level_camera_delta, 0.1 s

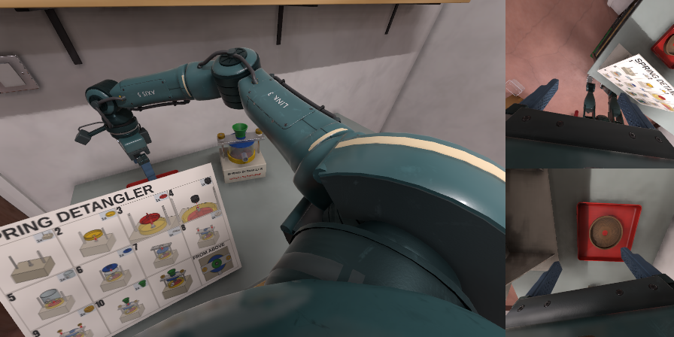R -317 370 419, 0 100 0, -68 0 73, 110. L -482 163 9, 0 100 0, 63 0 78, 110. Base. Head -51 41. Camera 553, 0 66 75, 100 0 0

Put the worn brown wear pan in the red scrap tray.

done
